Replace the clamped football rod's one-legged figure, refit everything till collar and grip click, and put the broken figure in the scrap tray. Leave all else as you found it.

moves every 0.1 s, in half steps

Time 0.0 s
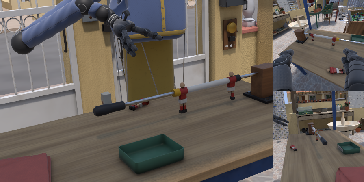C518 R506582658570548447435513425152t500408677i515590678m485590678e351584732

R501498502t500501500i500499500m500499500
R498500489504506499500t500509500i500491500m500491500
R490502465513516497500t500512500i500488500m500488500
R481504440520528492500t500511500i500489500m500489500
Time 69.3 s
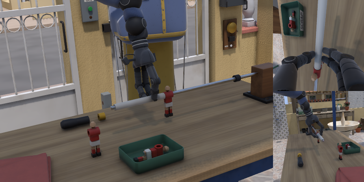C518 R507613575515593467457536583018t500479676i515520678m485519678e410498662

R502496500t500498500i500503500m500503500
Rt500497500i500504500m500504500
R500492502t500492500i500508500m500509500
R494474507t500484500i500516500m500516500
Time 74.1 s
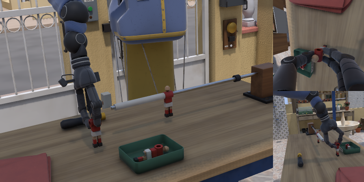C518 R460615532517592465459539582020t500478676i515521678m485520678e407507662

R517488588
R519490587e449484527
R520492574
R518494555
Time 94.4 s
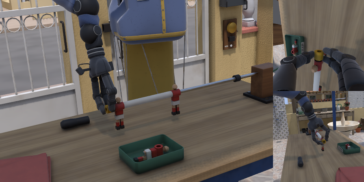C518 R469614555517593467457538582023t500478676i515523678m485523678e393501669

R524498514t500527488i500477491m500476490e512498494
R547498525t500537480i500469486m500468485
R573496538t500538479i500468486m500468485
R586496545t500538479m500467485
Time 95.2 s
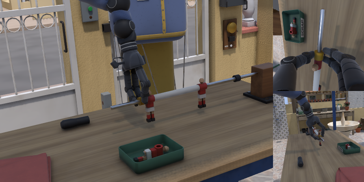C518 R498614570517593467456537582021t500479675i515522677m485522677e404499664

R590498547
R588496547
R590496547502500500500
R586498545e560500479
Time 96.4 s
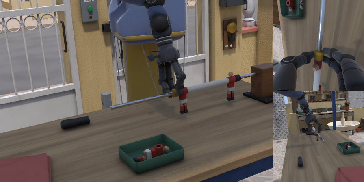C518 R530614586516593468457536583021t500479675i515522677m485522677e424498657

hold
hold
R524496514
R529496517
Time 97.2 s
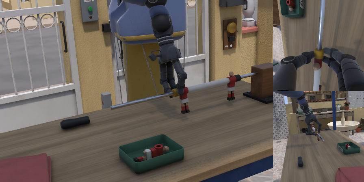C518 R532614587516593467457536583021t500479675i515523678m485521677e425498657

R500498502
R498498500
hold
hold
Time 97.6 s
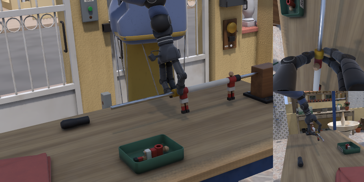C518 R531614587517593468456536582021t500479675i515523678m485521677e424499657

hold
hold
R503498503t500521491i500483494m500484494
R503498503t500501500i500499500m500499500
R503498503t500499500i500501500m500501500
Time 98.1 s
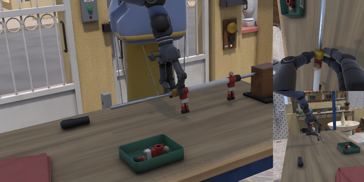C518 R531614587517593468457536583022t500478675i515524678m485521677e424499657

Rt500497500i500502500m500502500
Rt500497500i500503500m500503500
R501494502t500492500i500507500m500509500
R494472509t500482500i500516500m500517500
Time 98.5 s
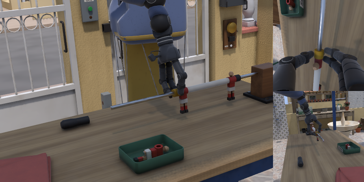C518 R532614587517593468456536582031t500473676i515528678m485526678e424499657

R482452516501500502500t500484501i500513500e483470510
R461450520503500503500m500510500e470466516
R438464519505500503500
R422490511507500504500t500499500
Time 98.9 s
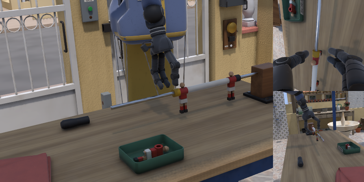C518 R525606590516594469456534583060t500458677i515540678m485540678e416492661

R411514504507502506500
R403524502509502506500
R401524502509500506500e446512520
R401522502509500506500e450508521
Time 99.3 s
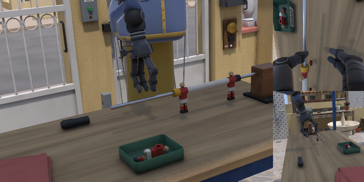C518 R501610591512596476455527585061t500458677i515541678m485540678e403494666

R399522503509502506500e450512521
R399522503507502506500e452512522
R399524503507500506500e454512522
R399524503509500506500e458514521
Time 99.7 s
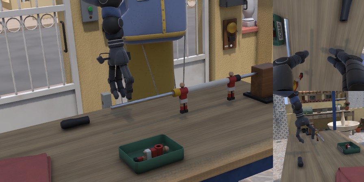C518 R478616591508598481455520587061t500458677i515541678m485540678e392495671

R399524503509502506500e463512520
R399524501506502508500
R399522501506500508500
R399522501507500506500
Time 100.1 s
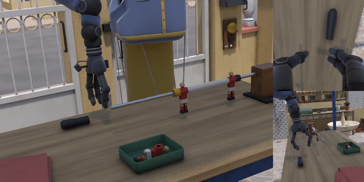C518 R458621591504599486455514588061t500458677i515541678m485540678e383497677

R405522503507502506500
R425518503507502506500
R450510503e495502503
R475504502501500502500
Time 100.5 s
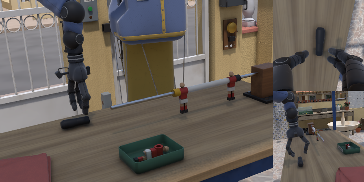C518 R438626592501600492455507589061t500458677i515541678m485540678e378499680

hold
hold
hold
hold
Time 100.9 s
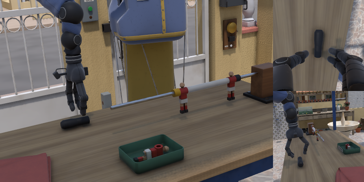C518 R437626592500600492455507589061t500458677i515541678m485540678e378499680

R502512500t500505500i500495500m500495500
R502530499
R501542496t500505500i500495500
R501544496t500504500
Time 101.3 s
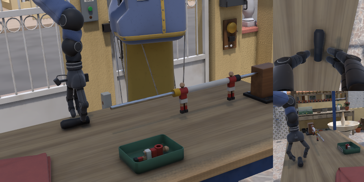C518 R437634591500600493455507589051t500462677i515536678m485536678e379502678

R502534499t500516496i500488497m500488498
R502522500t500506499i500495499m500496500
R501508502t500498500i500501500m500500501
Ri500505501
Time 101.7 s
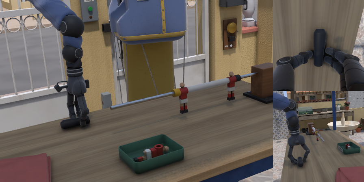C518 R437639590500600492455507589041t500468676i515532677m485530677e380505677

Rt500495501m500505501
Rt500498501m500505501
Rm500506501
hold
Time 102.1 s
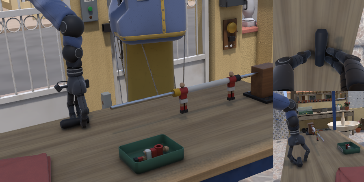C518 R437638590500600492455507589046t500464677i515534678m485532677e380506677

Rt500501500m500503501
Rt500509500i500492501m500492501
Rt500512500i500489501m500489501
Rt500512500i500489500m500489500
Rt500501500i500499500m500499500
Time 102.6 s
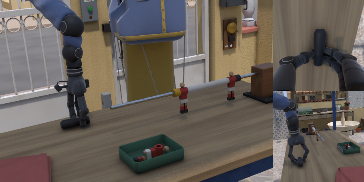C518 R437638590500600493455507589030t500473677i515527679m485525678e380505677

Rt500506497i500496498m500496498
Rt500513495i500491497m500490497
Rt500519492i500485495m500485495
Rt500517494
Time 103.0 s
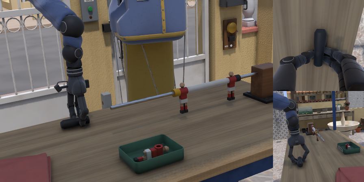C518 R437639590500600493455507589025t500477676i515524678m485524677e380506677

R504484499t500517494m500485496
R505462497i500486495
R511446488496500499500
R519442472491500496500m500485495
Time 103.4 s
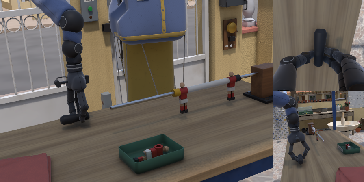C518 R438632589501600491455508589024t500477676i515524678m485523678e379503678

R527448455489500493500
R534456440488500491500e519492488
R543460430486500491500
R544460426483500492500
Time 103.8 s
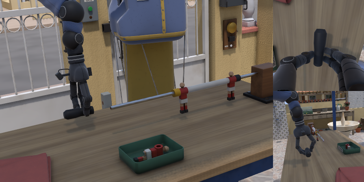C518 R445623576507598483456519588024t500477676i515524677m485523678e382500676

R544460426484500490500
R543460428482500490500
R544466434482500490500
R546476443485498492500
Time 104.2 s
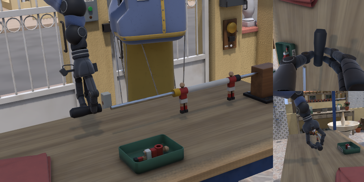C518 R453616561513595472457531585024t500477676i515524677m485523678e387501673

R540486460491498496500
R531492472493500496500
R515496487
hold
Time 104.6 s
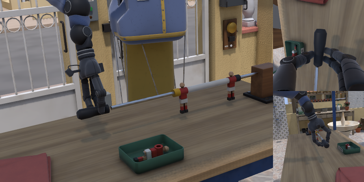C518 R461614552517593467458537583024t500477676i515524677m485523678e392502670

hold
hold
R503496503
hold
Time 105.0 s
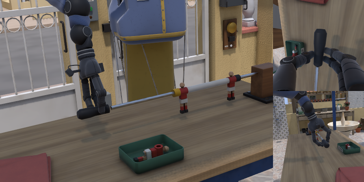C518 R461614552517593466458537583024t500477676i515524677m485523678e391503670

hold
hold
R503496503500500498500
R505496503500498498500
R507496506500496498500
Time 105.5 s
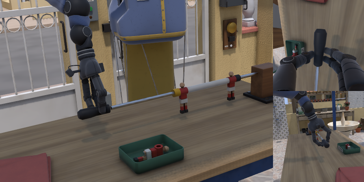C518 R462614552518593467458538583024t500477676i515524677m485523678e391503670

R511496507e507502496
R511496507e510500494
R509494506
R509496506
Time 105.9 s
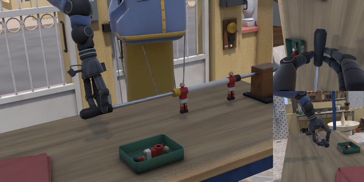C518 R463614553519593467457538582024t500477676i515524677m485523678e392502670

R509496506
R507496506
hold
hold
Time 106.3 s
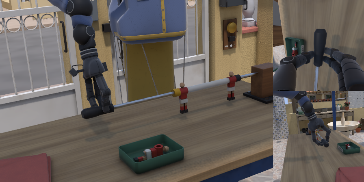C518 R465614553519593467457538582024t500477676i515524677m485523678e392502670

R505496503
R520496513t500527488i500478492m500477491
R536496521t500537480i500469486m500468485
R540496522t500538479i500468486m500467485
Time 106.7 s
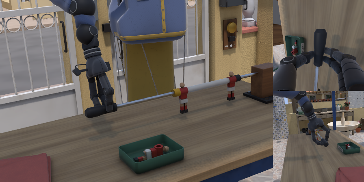C518 R469614555519593467457538582023t500477676i515523677m485523678e392502670

R535494518t500538479i500468486m500467485
R527494517502500500500
R522496513
R518494512
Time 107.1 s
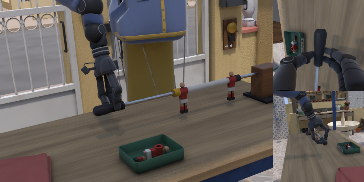C518 R474614558518593468457537583023t500478675i515523677m485523677e394502669

R520494513
R520494513
Rt500539478
hold
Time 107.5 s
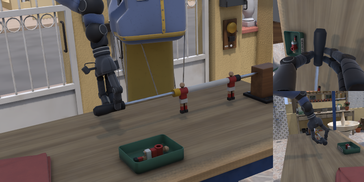C518 R474614558518593468458537583023t500477675i515523677m485523677e394502669

hold
R506494508
R498494501
R496494501
hold
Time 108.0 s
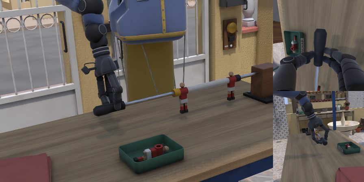C518 R474614558518593468457537582023t500478675i515523677m485523678e394502669

hold
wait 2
R501494502t500521491i500483494m500483494
R503494505t500501500i500499500m500499500
Rt500499500i500501500m500501500
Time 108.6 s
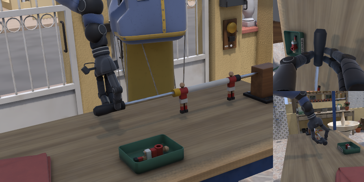C518 R474614558519593468457537582024t500477675i515523678m485523678e394502669

Rt500498500i500503500m500502500
R501496502t500497500i500503500m500503500
R501494504t500492500i500508500m500508500
R496476509t500484500i500514500m500515500
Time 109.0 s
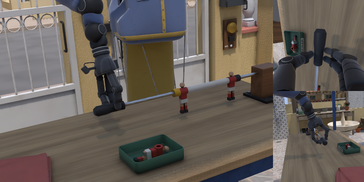C518 R474613558519593468457537582033t500472676i515528678m485527678e394502669

R488452516e487476511
R483430529t500491500
R480420541
R479420548
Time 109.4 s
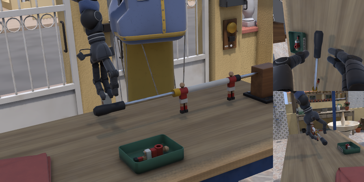C518 R470600564519593467457538582059t500458676i515540678m485540678e387494674

R476430552
R479446545
R486464532
R494482517
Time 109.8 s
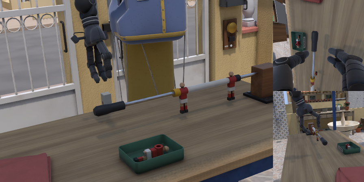C518 R466589573519593467457538582060t500458676i515540678m485540678e379489681

R501492506
hold
hold
R501496504
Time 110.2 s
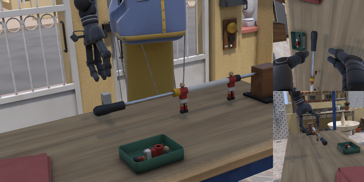C518 R465588573519593468457537582060t500458676i515540678m485540678e379489682

hold
hold
hold
hold
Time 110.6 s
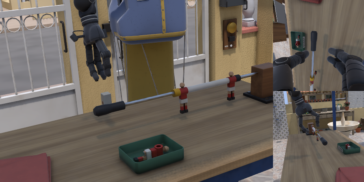C518 R465588574519593468457537582060t500458676i515540678m485540678e378489682

hold
hold
hold
hold
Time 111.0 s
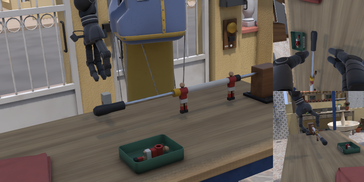C518 R465588574519593468457537582060t500458676i515540678m485540678e379489682

hold
hold
hold
hold
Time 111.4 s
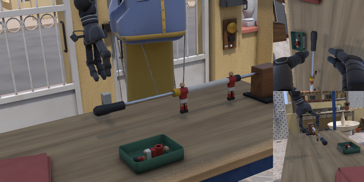C518 R465588574519593468457537582060t500458676i515540678m485540678e379489682

done
